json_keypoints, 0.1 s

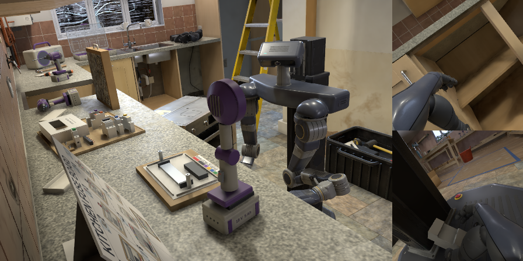R 23 -45 301, -90 0 -44, 0 100 0, 63, tips 15 10 124, 23 88 125, 6 87 125, -10 40 66, -21 39 59. L 316 310 614, 62 -17 -77, -74 21 -64, 96, tips 15 12 123, 21 -106 124, 4 -106 125, -13 -107 122, -28 -104 102. Base. Camera 1043 1082 1402, -42 -83 -37, -87 48 -10
{"right": {"points": [131.1, -45.2, 353.0, 23.2, -86.6, 300.5, 23.0, -3.9, 300.8], "thumb": [14.8, 9.7, 124.4], "index": [23.3, 87.6, 125.4], "middle": [5.9, 87.1, 125.2], "ring": [-9.6, 40.4, 65.8], "little": [-21.3, 39.2, 59.3]}, "left": {"points": [242.0, 330.1, 705.3, 273.8, 321.5, 576.2, 359.2, 297.6, 650.9], "thumb": [15.1, 12.0, 123.1], "index": [21.1, -105.7, 124.2], "middle": [4.0, -106.2, 125.3], "ring": [-12.5, -106.9, 121.5], "little": [-28.1, -104.4, 102.2]}, "base": [0.0, 0.0, 0.000]}

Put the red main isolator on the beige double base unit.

{"right": {"points": [115.0, -45.3, 345.3, 7.1, -85.3, 292.9, 6.9, -5.4, 293.2], "thumb": [14.9, 9.4, 124.4], "index": [23.6, 85.2, 125.3], "middle": [5.9, 85.0, 125.2], "ring": [-10.1, 40.4, 66.2], "little": [-21.0, 39.1, 59.2]}, "left": {"points": [241.8, 330.0, 705.4, 273.6, 321.4, 576.2, 359.1, 297.6, 651.0]}, "base": [-0.1, 0.1, 0.000]}
